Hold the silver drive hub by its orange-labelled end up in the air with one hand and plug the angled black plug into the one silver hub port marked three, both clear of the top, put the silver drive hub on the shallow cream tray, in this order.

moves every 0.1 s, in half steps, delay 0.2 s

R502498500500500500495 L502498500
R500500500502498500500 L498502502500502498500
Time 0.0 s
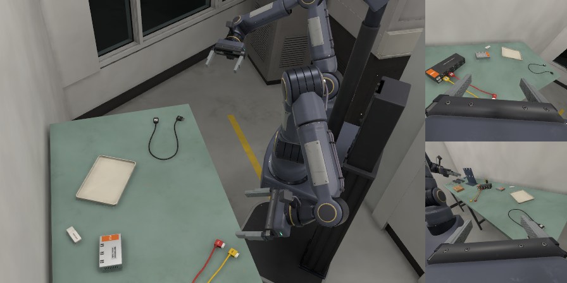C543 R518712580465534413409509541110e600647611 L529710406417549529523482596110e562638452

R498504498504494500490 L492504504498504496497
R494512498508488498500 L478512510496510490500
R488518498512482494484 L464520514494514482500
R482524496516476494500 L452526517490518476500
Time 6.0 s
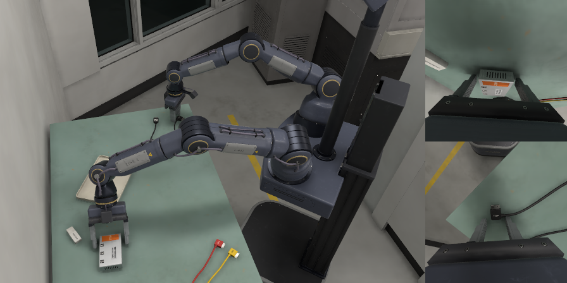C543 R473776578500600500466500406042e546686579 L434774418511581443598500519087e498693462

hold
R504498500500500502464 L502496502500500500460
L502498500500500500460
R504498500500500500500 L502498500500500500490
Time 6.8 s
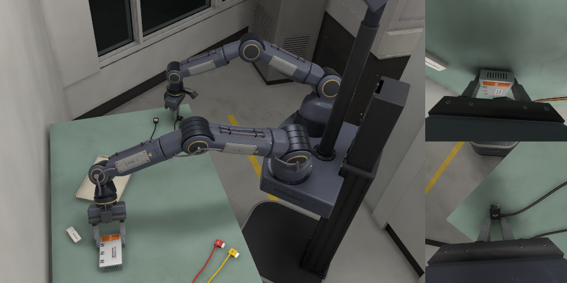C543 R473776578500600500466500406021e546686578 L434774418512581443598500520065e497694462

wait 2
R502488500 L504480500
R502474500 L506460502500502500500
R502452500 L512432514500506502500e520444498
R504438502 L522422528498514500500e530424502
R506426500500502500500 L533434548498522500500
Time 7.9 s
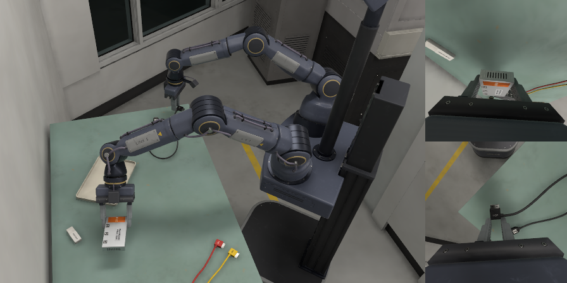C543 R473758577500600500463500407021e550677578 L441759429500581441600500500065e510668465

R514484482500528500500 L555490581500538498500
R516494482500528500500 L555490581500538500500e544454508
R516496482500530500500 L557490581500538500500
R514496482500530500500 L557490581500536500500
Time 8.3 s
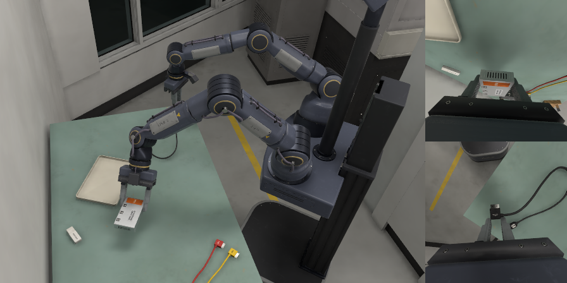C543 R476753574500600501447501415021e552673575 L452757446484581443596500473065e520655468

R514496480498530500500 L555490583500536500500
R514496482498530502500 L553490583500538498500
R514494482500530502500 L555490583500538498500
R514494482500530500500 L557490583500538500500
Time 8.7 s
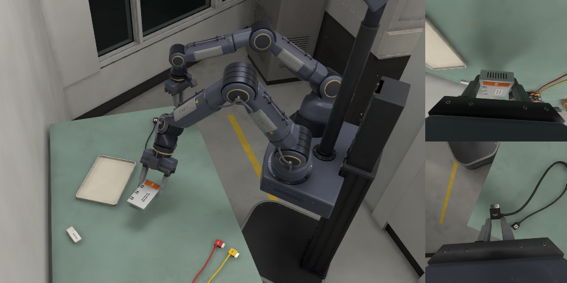C543 R478752570501600500430500428021e554670572 L463755463469581450585500448065e529648470

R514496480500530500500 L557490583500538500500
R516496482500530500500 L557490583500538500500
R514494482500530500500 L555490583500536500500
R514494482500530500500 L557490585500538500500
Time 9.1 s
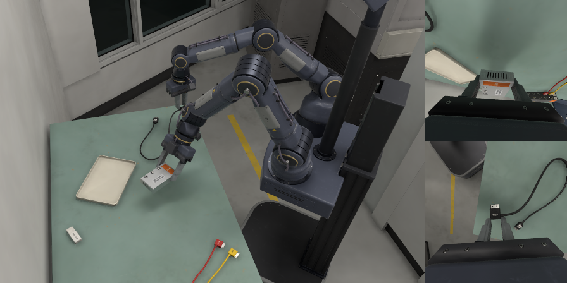C543 R481752566500600500416500446021e555667569 L474754480457581461567500426065e536644471

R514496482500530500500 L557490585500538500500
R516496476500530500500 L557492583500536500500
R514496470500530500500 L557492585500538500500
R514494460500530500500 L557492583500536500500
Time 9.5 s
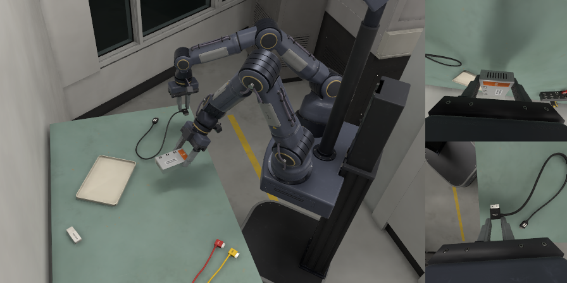C543 R483751562501600500406501466021e557665565 L486752498448581474545500411065e540641473

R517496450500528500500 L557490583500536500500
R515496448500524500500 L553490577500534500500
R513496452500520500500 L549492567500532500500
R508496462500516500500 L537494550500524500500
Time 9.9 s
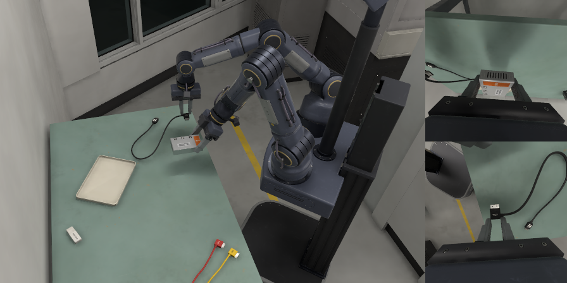C543 R486750551501600500401501488021e559664559 L498750517443581490517500401065e541640477

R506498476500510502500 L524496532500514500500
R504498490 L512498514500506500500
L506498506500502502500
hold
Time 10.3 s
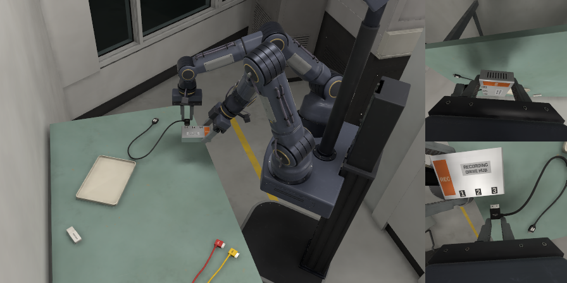C543 R487750545500600501400500496021e560663555 L504750525442581497504500400065e542640479

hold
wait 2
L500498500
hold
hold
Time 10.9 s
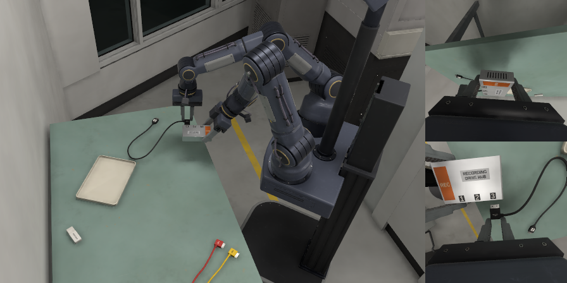C543 R487750545500600500400500496021e560663556 L504750525442581497504500400065e541640479

hold
R500496502 L500498506504500500500
R498492506 L498500512510500500500
R494488514 L494502520520500502500
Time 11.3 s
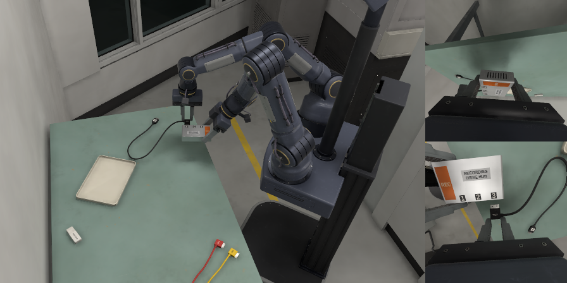C543 R487750545500600500400500496021e560663556 L503750525442581498504501400065e541640479

R490484518 L492504526526500502500e488506490
R488480520 L490504530530500502500
R490482520 L490504530530500502500
R492486516 L494504522522500502500
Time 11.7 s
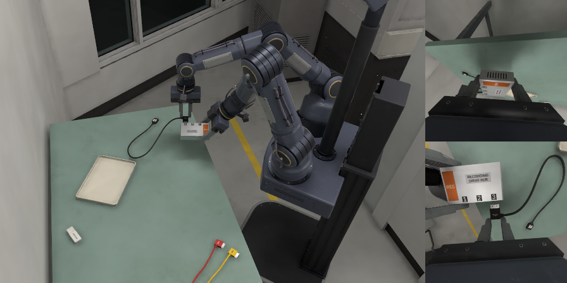C543 R485747549500600500400500496021e559664557 L501751530441580512504518402065e539641477

R496490510 L498502514514500500500
R500494504 L502498508508500500500
hold
hold
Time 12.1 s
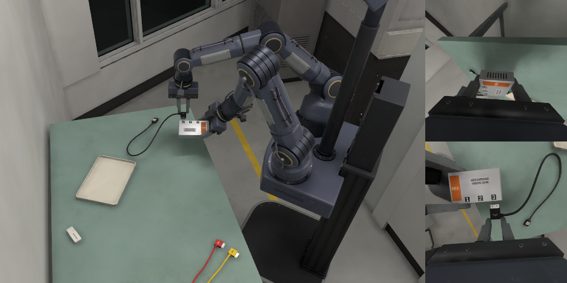C543 R483745551500600500400500496021e558665558 L500752533441578521504530405065e538642477

L502498500
hold
L500492500494500502500
L500482498488500502500
L500478498484500502500
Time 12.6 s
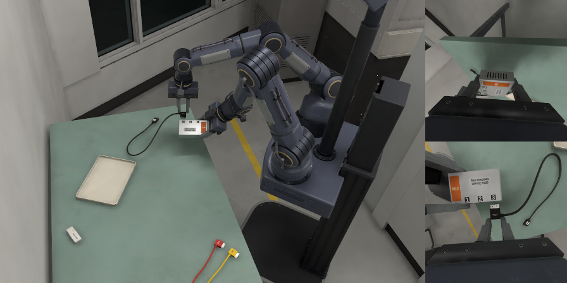C543 R483745551500600500400500496021e558665558 L500752533441578520504529404065e538642477

L502478498484500502500
L502484500
hold
hold
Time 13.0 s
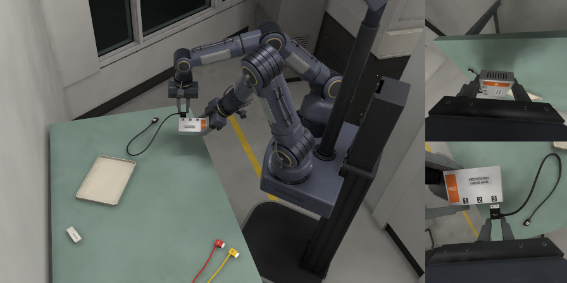C543 R483745551500600500400500496021e558665558 L499748533440579513504519402065e541640477

hold
R502496498
R500496496
R500498496
R502498496
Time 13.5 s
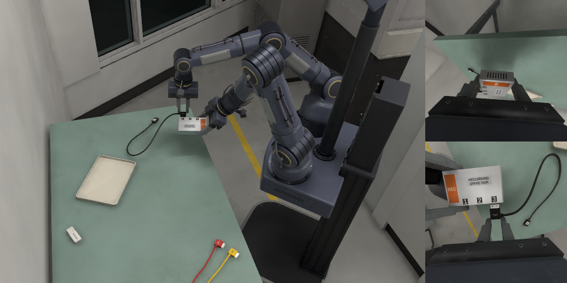C543 R483745550500600500400500496021e558665558 L499748533440579513504519402065e541640477

L504496502
R506498498
L504496504500502502500
R506500500 L502498502
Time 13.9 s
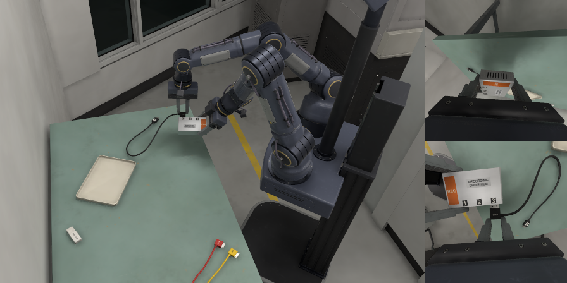C543 R483745550500600500400500496021e558665558 L499748533440579513504519402065e541640477

L502498502
R504502500
hold
R502502500
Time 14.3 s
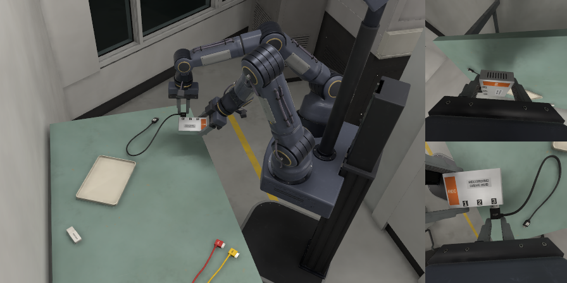C543 R483745550500600500400500496021e558665558 L499748533440579513504519402065e541640477

R500500500
hold
R502498498 L502494504500502502500
hold
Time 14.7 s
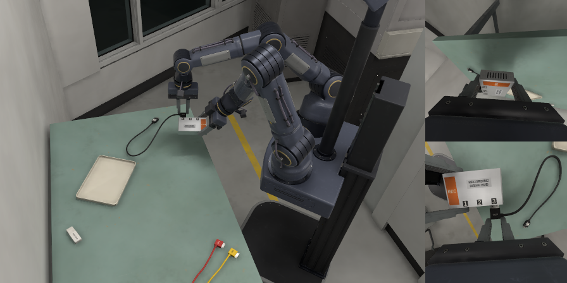C543 R483745550501600500400501496021e558665558 L499748533440579513504519402065e540640477

R504498496 L504494506502504502500
R504498496498500500500
R502500494
R502500492 L502496508
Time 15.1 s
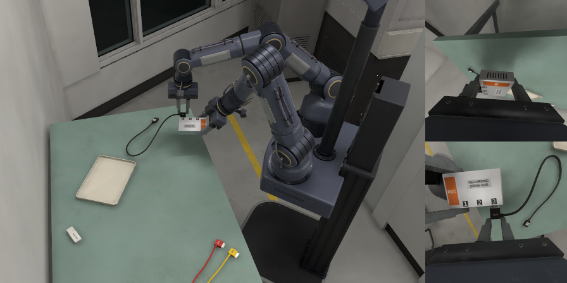C543 R483745550500600501400501496021e558665558 L499748533440579513504519402065e541640477

L502496508502506502500
R504498494
hold
L504494508
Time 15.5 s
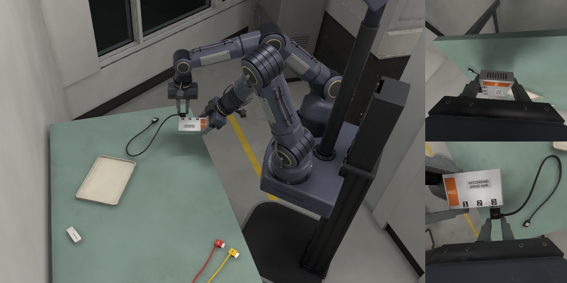C543 R483745550500600501400501496021e558665558 L499748533440579513503519402065e540640477

hold
R504500492 L504494510
R504500490 L502494512502508502500
R504500486496500502500 L502494514
R504500482 L502492514502510504500
R504500480 L504492518504512504500
